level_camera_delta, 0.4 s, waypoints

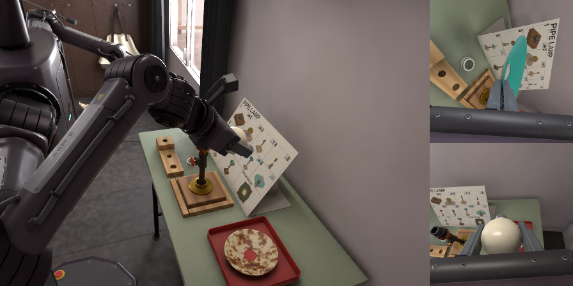R 77 370 545, 62 65 44, 50 10 -86, 56. L -126 587 1115, 77 62 -16, 61 -78 -13, 3. Base. Camera 846, 4 57 82, 100 -7 0

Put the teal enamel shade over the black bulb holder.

R500500500500500500494 L514399394499526497498 B500500500
